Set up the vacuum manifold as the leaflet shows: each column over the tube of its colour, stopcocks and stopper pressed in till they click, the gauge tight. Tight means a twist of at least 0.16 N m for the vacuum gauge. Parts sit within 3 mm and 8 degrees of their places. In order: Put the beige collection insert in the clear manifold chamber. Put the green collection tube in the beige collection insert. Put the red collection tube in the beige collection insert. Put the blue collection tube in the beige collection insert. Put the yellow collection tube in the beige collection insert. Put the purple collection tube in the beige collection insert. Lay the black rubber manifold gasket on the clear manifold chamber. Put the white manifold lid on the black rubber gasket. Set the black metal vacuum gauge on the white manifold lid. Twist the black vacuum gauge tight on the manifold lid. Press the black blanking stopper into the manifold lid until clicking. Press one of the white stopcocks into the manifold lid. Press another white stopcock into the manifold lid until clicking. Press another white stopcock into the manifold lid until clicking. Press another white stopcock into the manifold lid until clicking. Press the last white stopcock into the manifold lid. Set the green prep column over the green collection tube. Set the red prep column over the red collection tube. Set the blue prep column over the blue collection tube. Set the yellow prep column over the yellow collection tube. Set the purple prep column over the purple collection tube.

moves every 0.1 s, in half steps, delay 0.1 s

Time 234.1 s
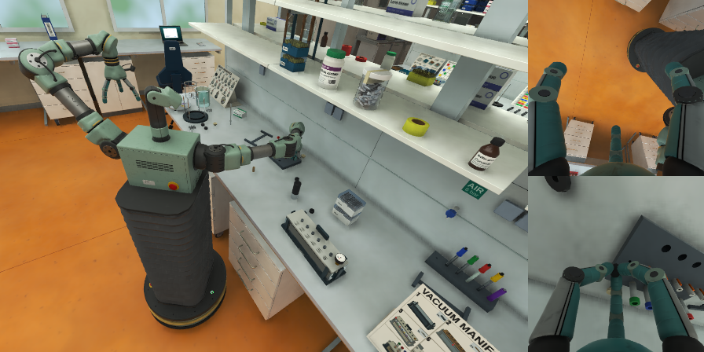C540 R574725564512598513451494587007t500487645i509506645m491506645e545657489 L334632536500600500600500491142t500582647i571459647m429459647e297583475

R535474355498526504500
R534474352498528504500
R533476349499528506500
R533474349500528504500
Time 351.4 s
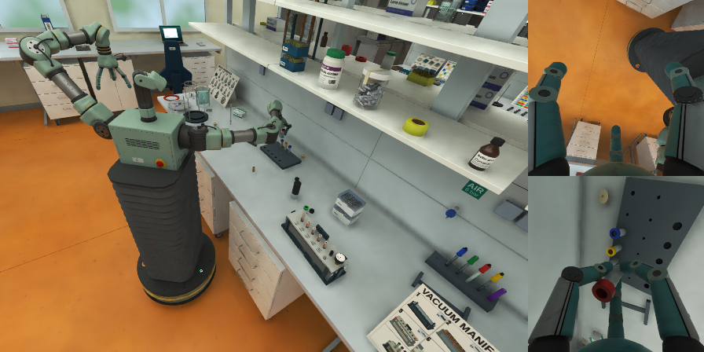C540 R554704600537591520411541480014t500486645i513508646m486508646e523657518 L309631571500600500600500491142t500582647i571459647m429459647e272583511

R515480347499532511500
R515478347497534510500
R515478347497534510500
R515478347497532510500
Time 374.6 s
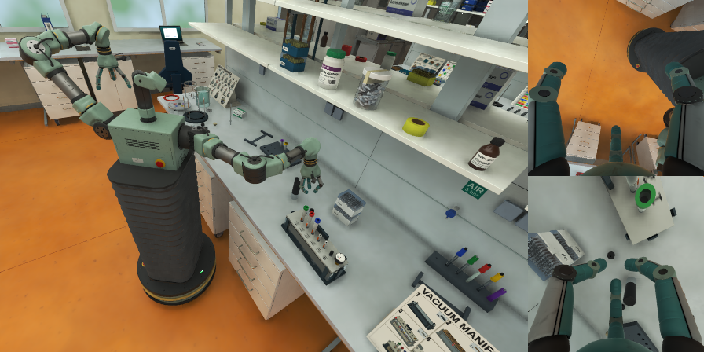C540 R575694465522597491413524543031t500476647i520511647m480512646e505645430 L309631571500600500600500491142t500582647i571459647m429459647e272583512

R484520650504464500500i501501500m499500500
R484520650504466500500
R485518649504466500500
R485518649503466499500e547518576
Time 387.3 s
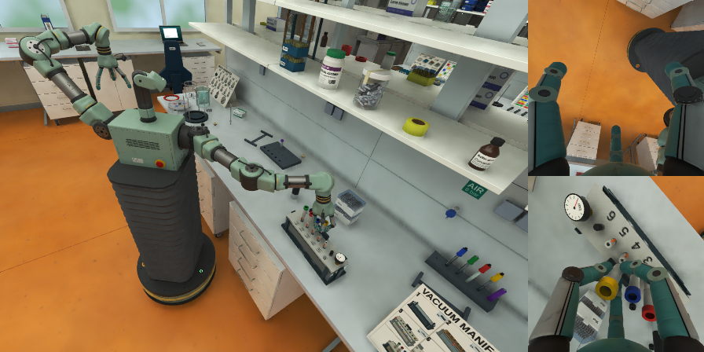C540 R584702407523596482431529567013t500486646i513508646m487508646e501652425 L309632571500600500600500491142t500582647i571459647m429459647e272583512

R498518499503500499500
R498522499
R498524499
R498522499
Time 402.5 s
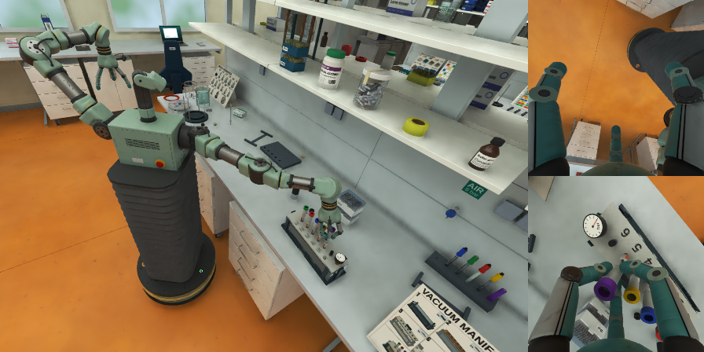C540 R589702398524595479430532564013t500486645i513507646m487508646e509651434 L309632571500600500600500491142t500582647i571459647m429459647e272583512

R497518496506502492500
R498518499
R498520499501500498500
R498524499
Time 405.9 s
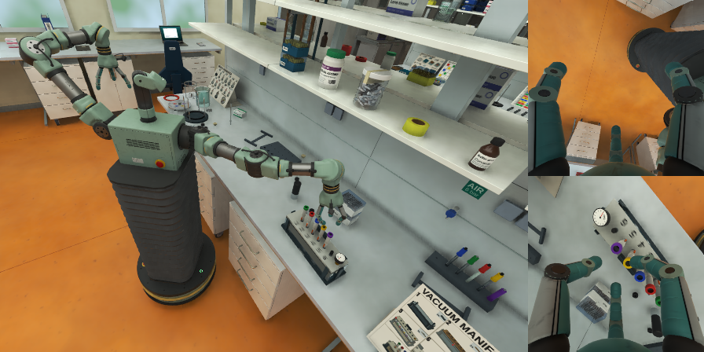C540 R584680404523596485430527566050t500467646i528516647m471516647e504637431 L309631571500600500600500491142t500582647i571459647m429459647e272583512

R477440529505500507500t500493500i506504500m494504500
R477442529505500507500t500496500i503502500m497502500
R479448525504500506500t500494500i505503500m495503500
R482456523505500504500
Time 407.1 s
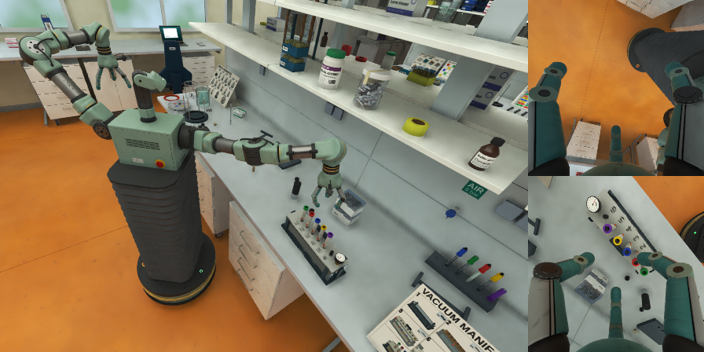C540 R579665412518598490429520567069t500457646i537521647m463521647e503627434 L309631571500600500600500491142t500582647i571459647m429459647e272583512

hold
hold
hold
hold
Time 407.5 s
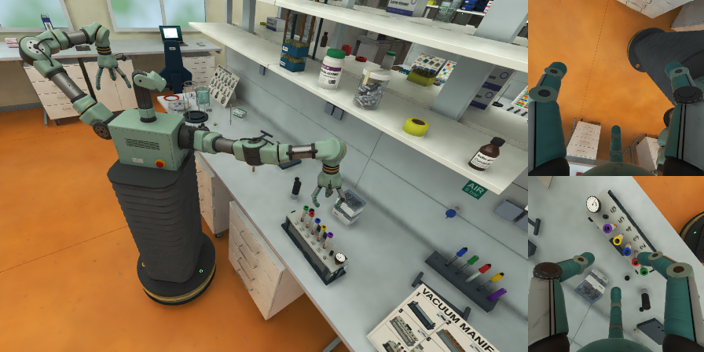C540 R579665412518598490429520567069t500457646i537521647m463521647e503627434 L309632571500600500600500491142t500582647i571459647m429459647e272583512

done
